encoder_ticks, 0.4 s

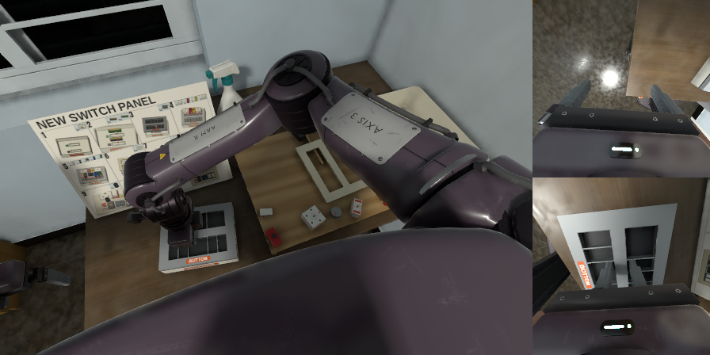R joints 81 -8 -113 81 -67 -6 100, 367 97 51, 0 0 -100, 98 -19 0, 28. L joints 95 92 -114 116 -73 -8 112, 332 421 127, 0 0 -100, 0 -100 0, 110. Torso joints 743. Base. Head -20 60. Camera 117 -19 697, 47 -17 -87, -34 -94 0
2968,1962,759,2972,1287,1982,3188,28,3130,3096,754,3364,1217,1954,3327,110,743,0,0,2048,1821,2732

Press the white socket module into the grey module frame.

3002,1989,795,3020,1251,1995,3210,57,3129,3096,754,3365,1217,1954,3327,110,743,0,0,2048,1822,2732
